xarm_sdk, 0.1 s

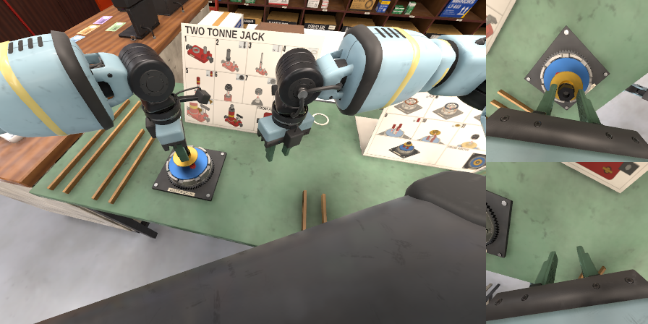R 442 -192 100, -1 1 -100, 10 -100 -1, 38. L 522 45 107, 0 0 -100, -100 -1 0, 38. Base. Camera 203 -21 479, 53 -17 -83, -30 -95 0
right.set_servo_cartesian([442.2, -191.6, 99.8, -179.6, 0.7, 5.6])
right.set_gripper_position(295)
left.set_servo_cartesian([521.6, 45.3, 107.4, -179.9, 0.1, -89.6])
left.set_gripper_position(296)
base.move(0.0, 0.0, 0.0)

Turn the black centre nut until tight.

right.set_servo_cartesian([442.2, -191.7, 99.8, -179.6, 0.7, 5.6])
left.set_servo_cartesian([521.4, 45.1, 107.1, -179.9, 0.1, -63.6])
base.move(0.0, -0.2, 0.0)
